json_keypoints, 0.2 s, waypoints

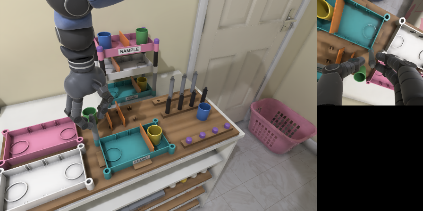R 799 -75 149, 1 1 -100, 2 100 1, 25, tips 0 -24 176, 15 23 178, -15 23 178. Base. Camera 383 116 577, 48 -58 -66, -74 -67 6
{"arm": {"points": [797.3, -76.0, 269.4, 798.4, -96.8, 149.1, 799.4, -52.3, 149.7], "thumb": [0.0, -24.0, 176.1], "index": [15.2, 22.9, 178.0], "middle": [-15.2, 23.2, 177.9]}, "base": [0.0, 0.0, 0.000]}

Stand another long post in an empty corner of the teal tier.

{"arm": {"points": [797.3, -75.2, 309.4, 798.4, -97.1, 189.3, 799.4, -52.0, 189.5], "thumb": [0.0, -23.4, 176.1], "index": [15.2, 22.7, 177.7], "middle": [-15.2, 23.1, 178.0]}, "base": [0.1, 0.1, 0.001]}
